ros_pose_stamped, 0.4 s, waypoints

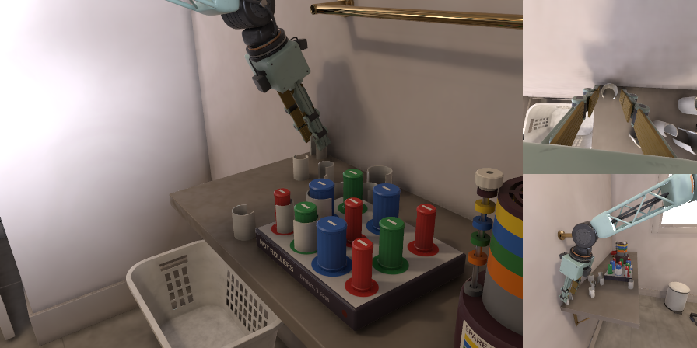R 1260 113 59, 43 -4 -90, -9 -100 0, 53. Camera 635 -748 439, 44 80 -41, 86 -51 -7
pose: {position: {x: 1.2600, y: 0.1128, z: 0.0587}, orientation: {x: 0.974, y: -0.043, z: 0.223, w: 0.010}}
gripper: {position: 0.0530}

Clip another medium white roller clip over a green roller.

pose: {position: {x: 1.2593, y: 0.1136, z: 0.0457}, orientation: {x: 0.973, y: -0.042, z: 0.227, w: 0.009}}
